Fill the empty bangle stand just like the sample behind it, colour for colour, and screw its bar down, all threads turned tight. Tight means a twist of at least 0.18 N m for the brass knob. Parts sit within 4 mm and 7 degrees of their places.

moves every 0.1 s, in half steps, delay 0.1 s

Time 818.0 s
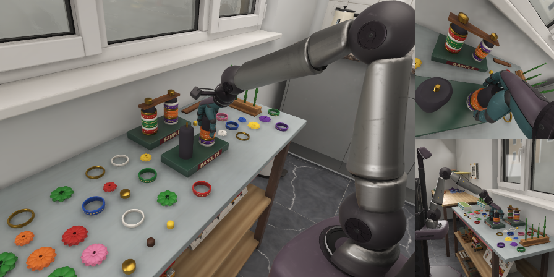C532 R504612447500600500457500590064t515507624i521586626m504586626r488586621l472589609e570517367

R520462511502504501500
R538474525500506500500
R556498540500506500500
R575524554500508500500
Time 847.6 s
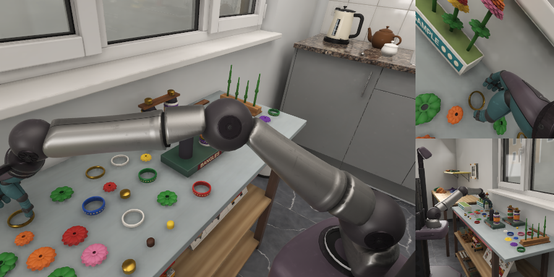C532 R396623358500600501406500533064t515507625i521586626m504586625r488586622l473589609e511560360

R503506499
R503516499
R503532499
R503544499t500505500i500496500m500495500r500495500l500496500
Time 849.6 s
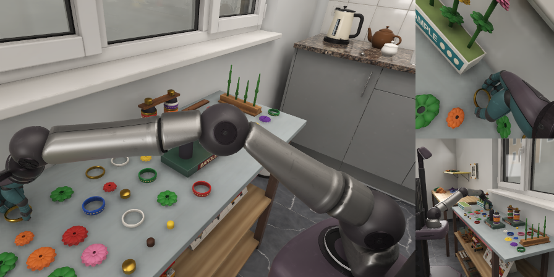C532 R395626359500600500406500534050t515514624i521578625m504580625r488574622l473576609e510563359

R577428553500508500500t500504500i500497500m500499500e566410543
R594442567500508500500
R602450572500508500500
R604454573500508500500
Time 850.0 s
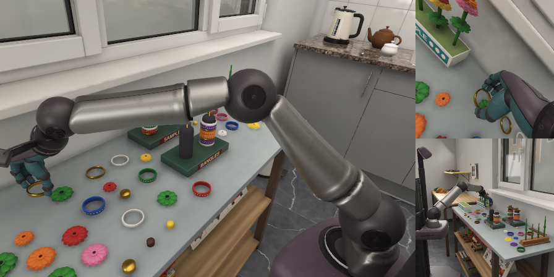C532 R408614368499600501408499538050t515514624i521578625m504579625r488573622l473575609e520548365

R604456573499508497500
R604456573499508497500
R604456573500508500500
R604456573500506500500
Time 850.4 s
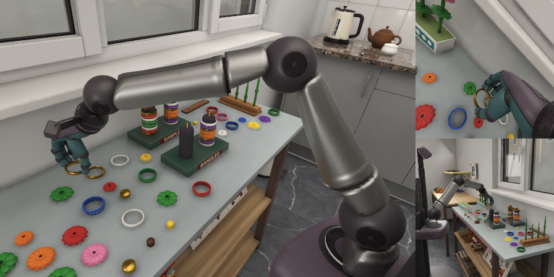C532 R425606381500600500409500542050t515514624i521578625m504579625r488573622l473575609e536534371

R604456575500508500500
R604456575501508498500
R604456573501508498500
R604456573501508498500e586466501
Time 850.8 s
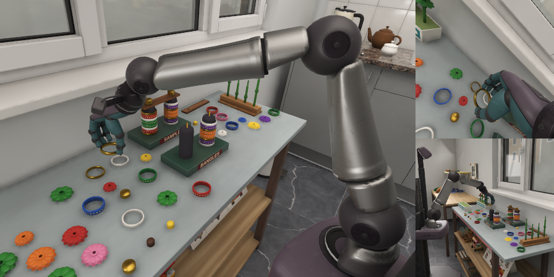C532 R443599393500600500412499547050t515514624i521578625m504579625r488573622l473575609e552524372

R604456575500508500500
R604456575500508500500
R604458573498508499500
R604464573499508497500
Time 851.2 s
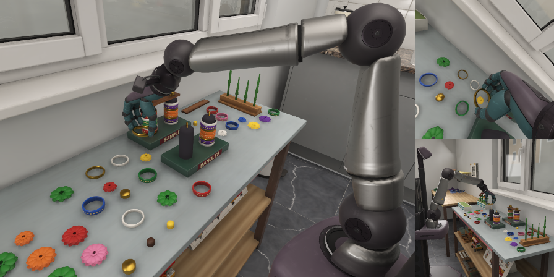C532 R461592406499600500414499551050t515514624i521578625m504579625r488573622l473575609e567518371

R604472575501508498500
R602492572500506500500
R595508568500506500500
R575518553500506500500
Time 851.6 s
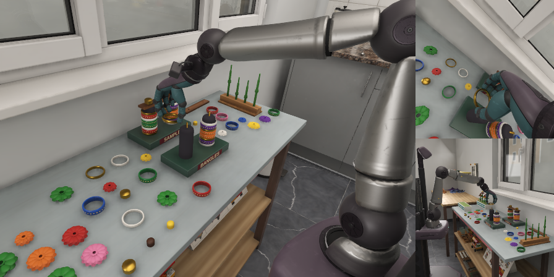C532 R479588419500600500416500554050t515514624i521578625m504579625r488573622l473575609e578515366

R551518536
R530512518
hold
hold
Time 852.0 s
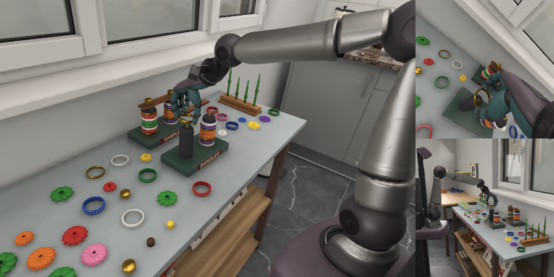C532 R487591425500600500417500556050t515514624i521578625m504579625r488573622l473575609e582514364

hold
R503506499
R502516501
R502532501
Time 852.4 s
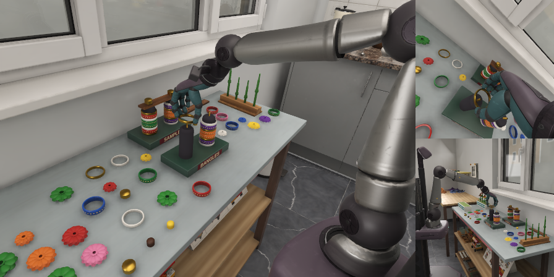C532 R487592425500600500417500556050t515514624i521578625m504579625r488573622l473575609e582514364

R500544500
R501552498
R503556499
R504566499
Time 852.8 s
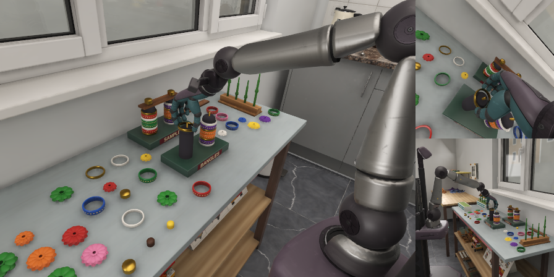C532 R487600425500600500417500556050t515514624i521578625m504579625r488573622l473575609e581515367

R503574499
R503576499
R502570501t500503500i500498500
R503552499t500501500i500499500
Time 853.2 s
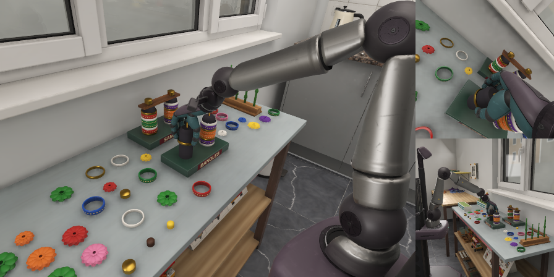C532 R487612425500600500417500556049t515514624i521578625m504579625r488573622l473575609e578517371

R503534499t500499500i500501500m500501500r500501500l500501500
R503518499t500497500i500503500m500504500r500504500l500504500
Rt500495500i500506500m500506500r500506500l500506500
Rt500494500i500507500m500506500r500512500l501509500
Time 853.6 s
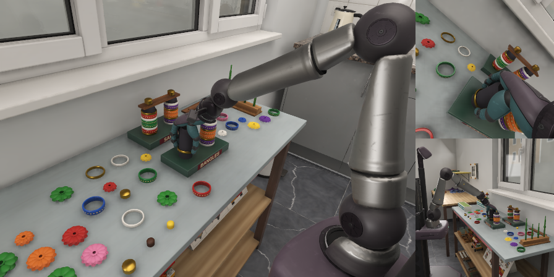C532 R487618425500600500417500556053t515512624i521580625m504581625r488575622l472578609e575518374

Rr500510500
Rt500498500
Rl500502500
R503492499500502500500
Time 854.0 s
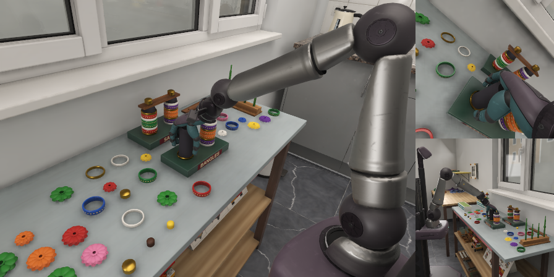C532 R487618425500600500417500556064t515507624i522586625m504586625r488586622l473585609e575518374

R503480499l500502500
R498456493500508500500l499502500
R491428482500514500500
R477420461500522500500
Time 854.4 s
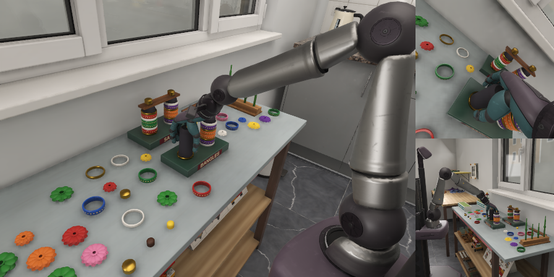C532 R487614425500600500419500559064t515507624i521586625m504586625r488586622l473588609e576517372

R458430435500528500500
R451454414500532500500
R453478402502536501500e479496461
R479502406502538501500
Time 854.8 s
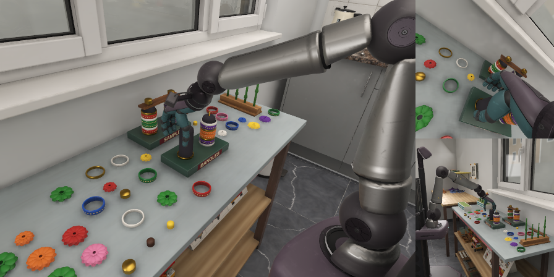C532 R480604413500600500430501571064t515507624i521586625m504586625r488586622l472589609e574515362

R515526418502540501500
R553548437499540502500
R581566453499538502500
R596572465499536502500
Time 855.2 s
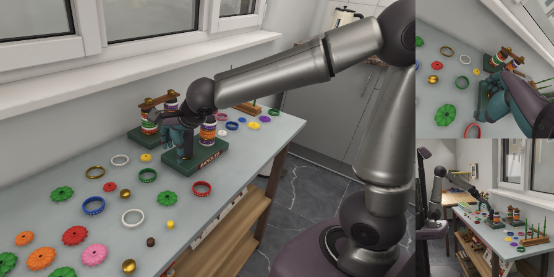C532 R482609400500600501448500585064t515507624i521586625m504586625r488586622l472589609e573514356

R598572472500534500500
R586560476500528500500
R565546484500520500500
R539528490500512500500
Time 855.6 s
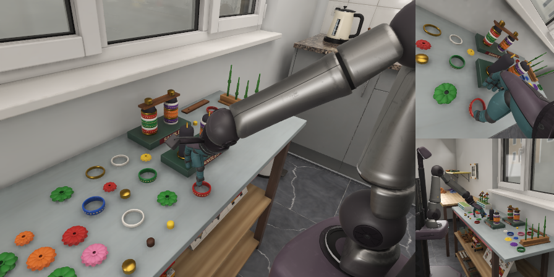C532 R498620395500600501465499594064t515507624i521586625m504586625r488586622l472589609e576513352

R521512494
hold
R504500499
hold
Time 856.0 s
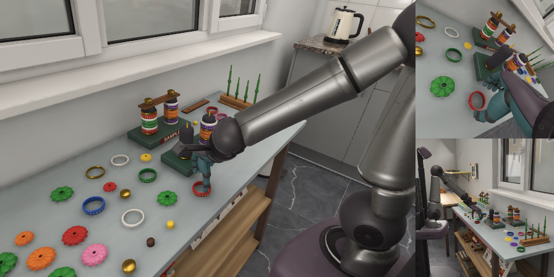C532 R501623394500600501468499595064t515507624i521586625m504586625r488586622l472589609e577513351

hold
hold
hold
hold
